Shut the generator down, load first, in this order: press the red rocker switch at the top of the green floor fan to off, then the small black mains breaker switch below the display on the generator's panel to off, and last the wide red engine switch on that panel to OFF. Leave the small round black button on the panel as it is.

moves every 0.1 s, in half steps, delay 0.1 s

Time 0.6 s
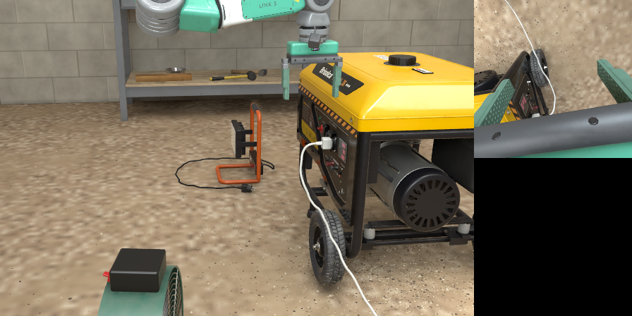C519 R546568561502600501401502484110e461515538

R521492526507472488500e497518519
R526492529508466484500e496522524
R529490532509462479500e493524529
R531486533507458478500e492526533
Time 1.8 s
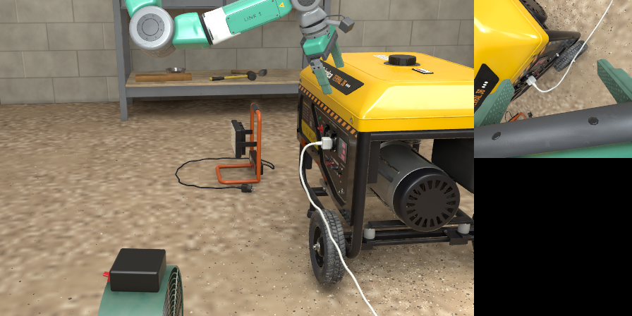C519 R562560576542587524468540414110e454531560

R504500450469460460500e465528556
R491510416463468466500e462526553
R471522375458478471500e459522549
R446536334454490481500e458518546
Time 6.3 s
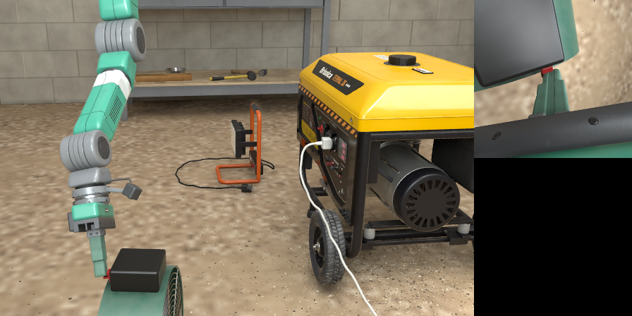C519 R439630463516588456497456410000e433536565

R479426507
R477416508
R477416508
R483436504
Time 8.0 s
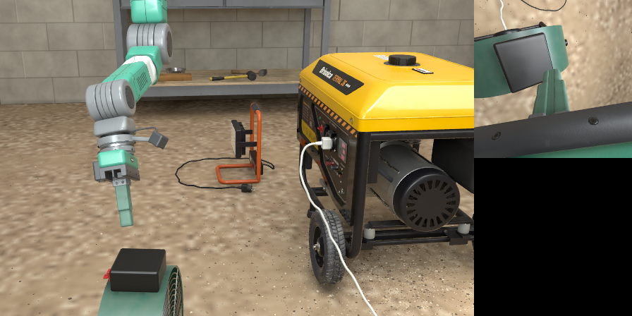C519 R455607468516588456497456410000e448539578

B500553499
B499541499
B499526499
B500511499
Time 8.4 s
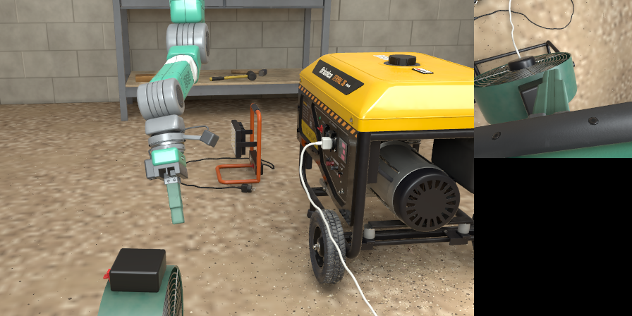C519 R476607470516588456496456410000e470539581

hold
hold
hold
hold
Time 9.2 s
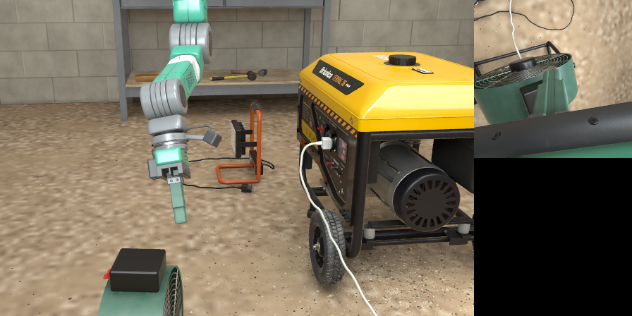C519 R476607470516588456496456410000e473539581

hold
hold
R504500501
R520502505500500498500
R551504512501498496500
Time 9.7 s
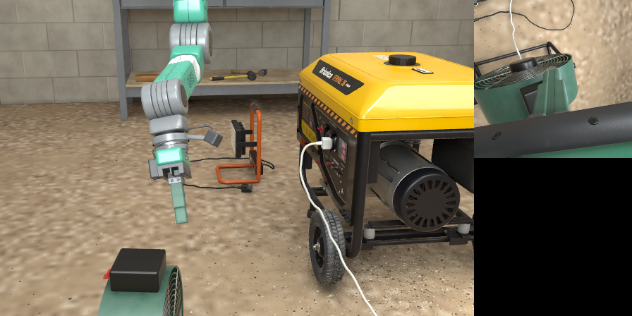C519 R477607470516588456496456410000e473539581

R587508525502496491500
R622510541501494489500
R655512564502492485500
R678516591508490482500
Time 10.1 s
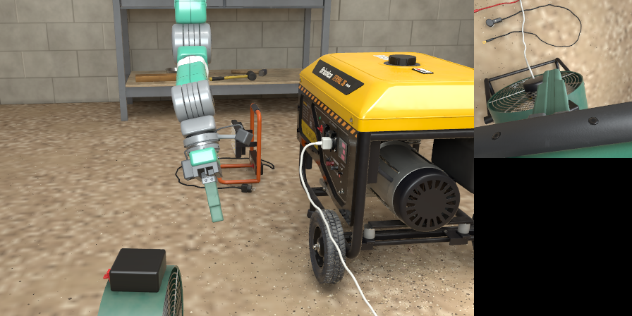C519 R497609477522588457497457410000e473540585

R690518621511488479500
R693518655514488476500e472502542
R685520692520486474500e459500541
R666518722527486475500e453498533
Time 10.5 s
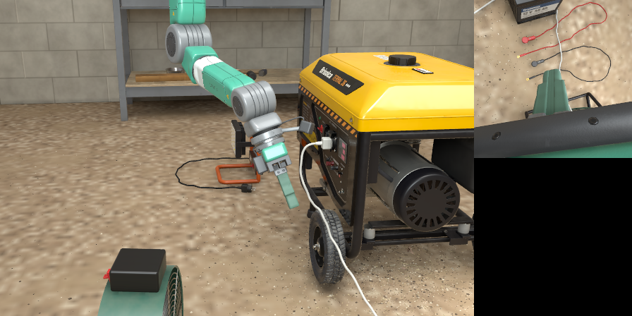C519 R540613509540586469498467406000e468541596

R639516743531486476500e447496528
R604514760536486478500e441494519
R563512761537486484500e440492509
R532508752538486488500e442490500
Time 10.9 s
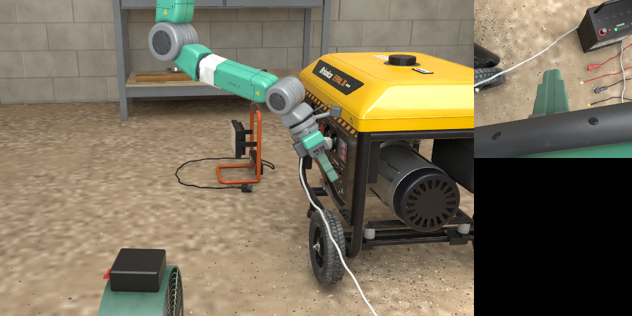C519 R561616554553584490502486401000e460540599

R503504728537488492500e449488493
R481502699536490497500e453488487
R468500663531490500500e461490483
R466498624523492502500e471492485
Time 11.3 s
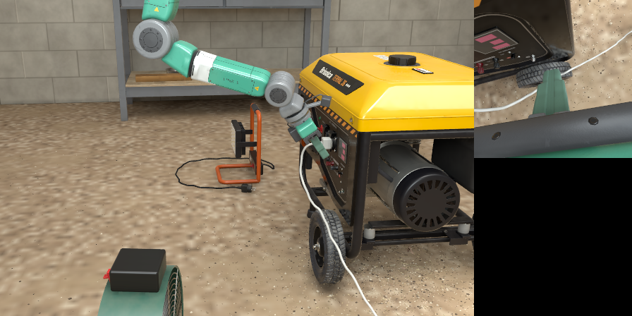C519 R561617598556581514509511401000e449538599

R474498583517494502500e481494488
R487498545e490498492
hold
R499500502502500500500
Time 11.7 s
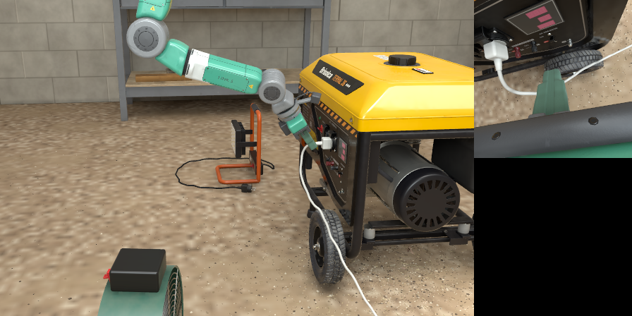C519 R557616613555580524512520403000e444537596

hold
hold
R511508501
R522520505
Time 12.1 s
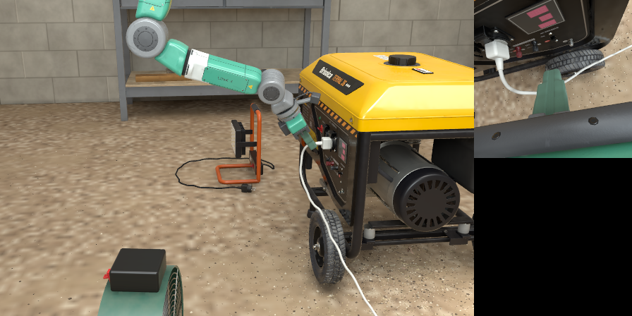C519 R557617614555580524512521403000e445537596

R540534510
R553546515
R563554519
R563554519500502500500
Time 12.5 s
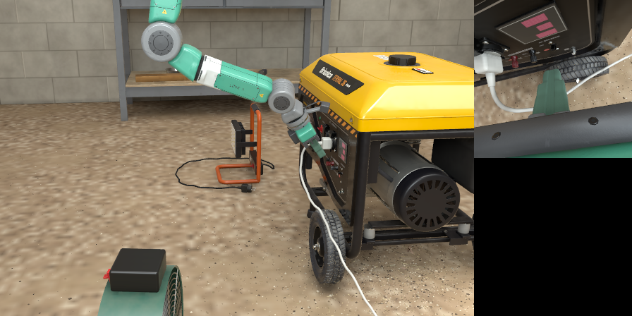C519 R565624616555580524512521403000e453539597

R553548515
R540540512
R524532506
R509526504
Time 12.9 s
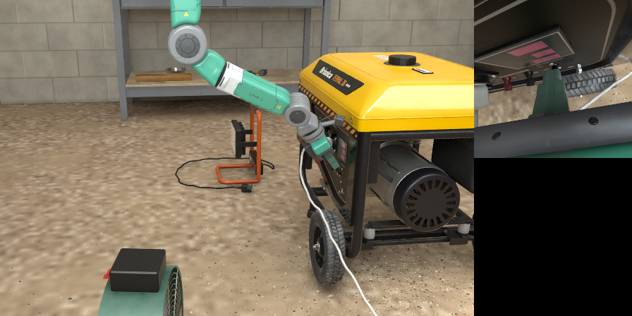C519 R576634619555580524512521403000e469541597

R498522500
R494520500
R496516499
R498516499
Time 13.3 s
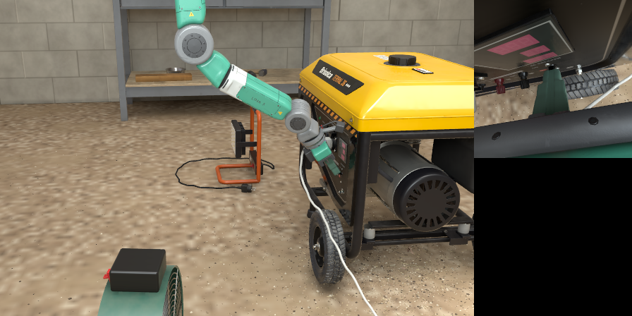C519 R576638619556580524512521403000e473541597

R498522499
R500522500
hold
R500500500500500500510
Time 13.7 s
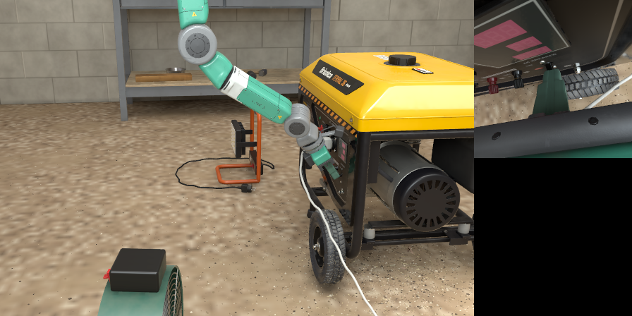C519 R576640619556580524512521403000e475541597

R500502500500500500505
hold
hold
hold
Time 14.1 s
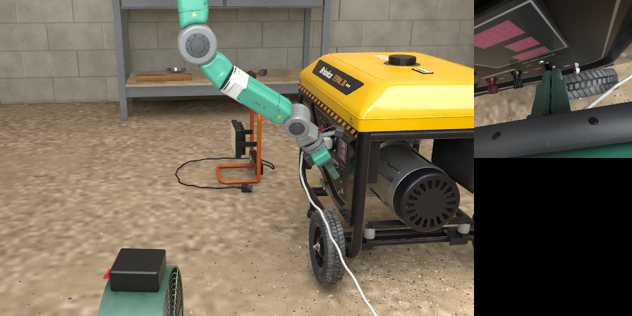C519 R576641619556580524512521403000e475541597

R498498500
R491490498
R483476496498500500500
R467456492
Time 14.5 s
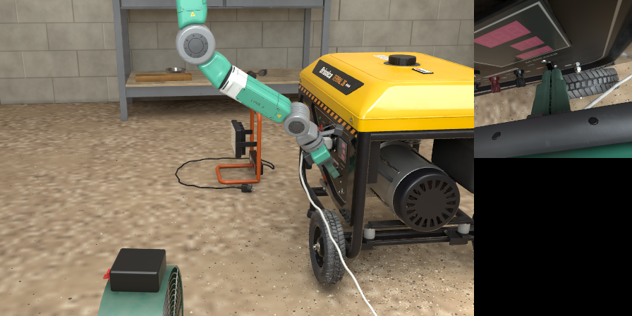C519 R575639619556580524512521403000e474541597

R456436491496500499500
R447420495496500499500
R444412506494500500500
R448414530494500500500
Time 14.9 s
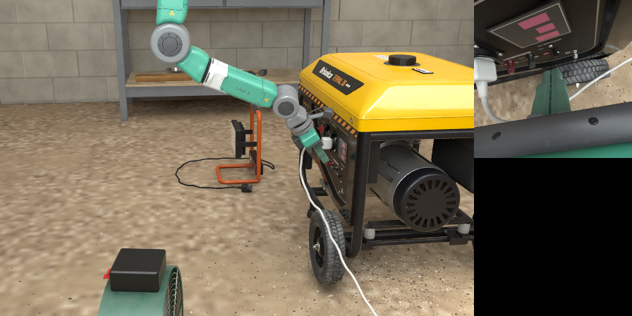C519 R564623618555581521512517402000e453539598

R456424555494500500500
R469438580494500500500
R477452595496500499500
R485464603496500499500e494498518
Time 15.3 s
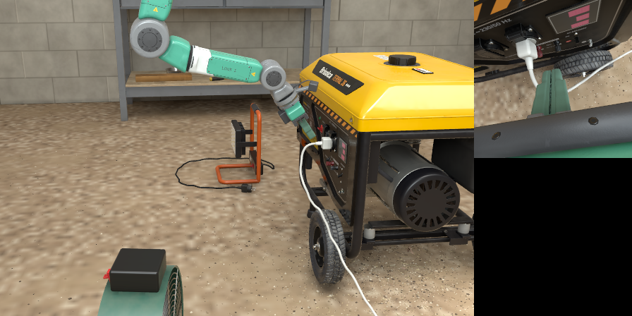C519 R557611630555581518512513402000e444537601

R488470604496500499500e508502516
R490472599496500499500e515504517
R491476587496500499500e518504514
R492482566
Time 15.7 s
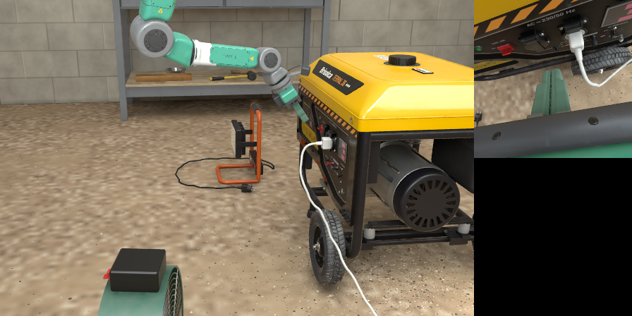C519 R554605651556582515511510401000e445536605

R496488542
R497494519500500500500
hold
hold
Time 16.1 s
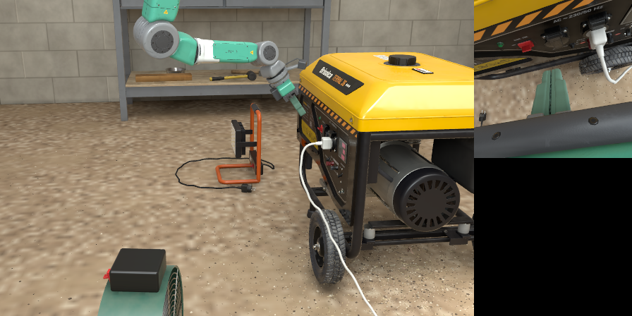C519 R553603658556582514511509401000e448537607

hold
R508506508
R517514518
R531526533
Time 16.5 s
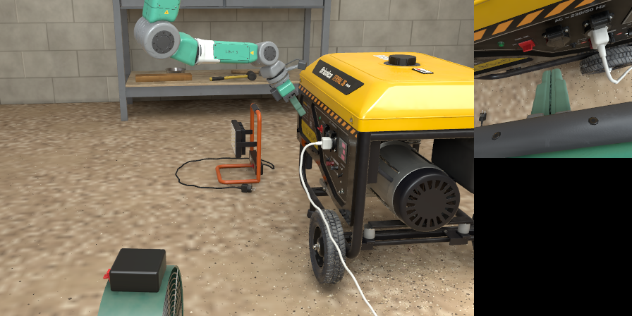C519 R555604660556582514511509401000e450538607

R542534543
R548540550500498500500
R548542550
R539538540
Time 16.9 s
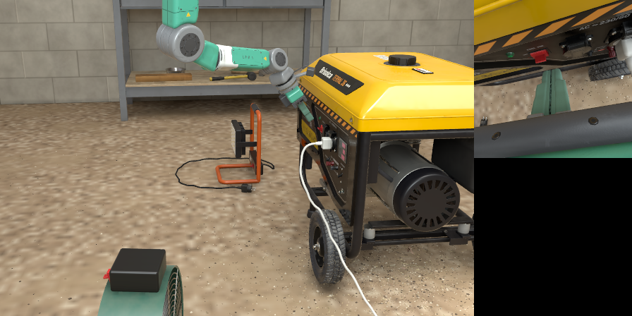C519 R563611668556581514512508401000e464540606

R530532529
R515526519
R506524509
R500522502
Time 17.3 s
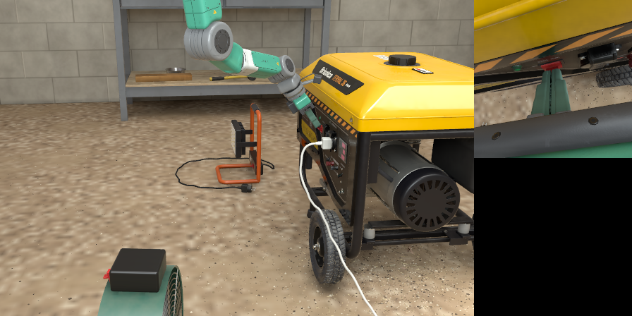C519 R568617674556581514512508401000e482540603

R500518498
R500514500
R502514500
hold
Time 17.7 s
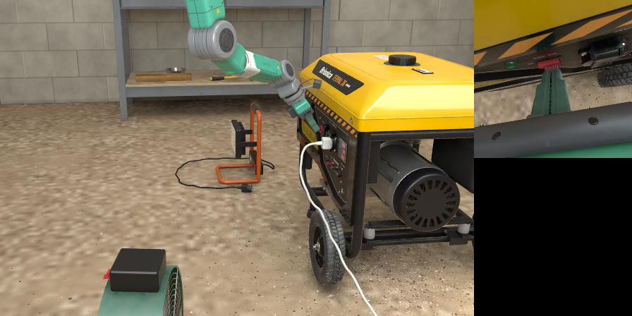C519 R568621674556582514512509401000e485540603

R500506500
hold
hold
R491498498
R481488497500500502540
